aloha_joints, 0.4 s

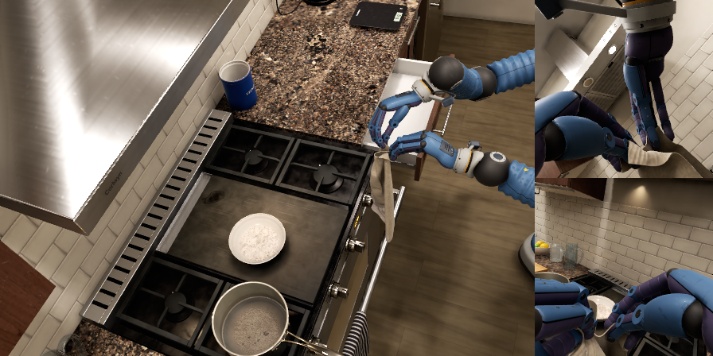R joints 69 22 -28 88 20 -81 63, 968 -200 1248, 51 35 -78, 81 -49 31, 0, tips 12 42 143, 23 48 142, 5 52 144, -11 42 138. L joints 95 21 -87 81 -12 -17 98, 958 -160 1250, 67 -56 -48, -31 38 -87, 0, tips 10 -38 143, 17 -47 144, 4 -47 144, -11 -42 138. Torso joints 366. Camera 1418 565 2310, -9 -61 -79, -92 36 -17
[1.658, 0.372, -1.516, 1.409, -0.213, -0.291, 1.704, 0.00, 0.010, -0.038, 0.143, 0.017, -0.047, 0.144, 0.004, -0.047, 0.144, -0.011, -0.042, 0.138, 1.207, 0.384, -0.491, 1.538, 0.354, -1.412, 1.093, 0.00, 0.012, 0.042, 0.143, 0.023, 0.048, 0.142, 0.005, 0.052, 0.144, -0.011, 0.042, 0.138, 0.366]

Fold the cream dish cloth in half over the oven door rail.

[1.658, 0.372, -1.517, 1.410, -0.213, -0.294, 1.704, 0.00, 0.017, -0.066, 0.138, 0.018, -0.028, 0.134, 0.005, -0.036, 0.138, -0.011, -0.043, 0.138, 1.207, 0.384, -0.491, 1.538, 0.355, -1.412, 1.093, 0.00, 0.017, 0.066, 0.138, 0.019, 0.033, 0.135, 0.005, 0.040, 0.138, -0.011, 0.043, 0.138, 0.366]
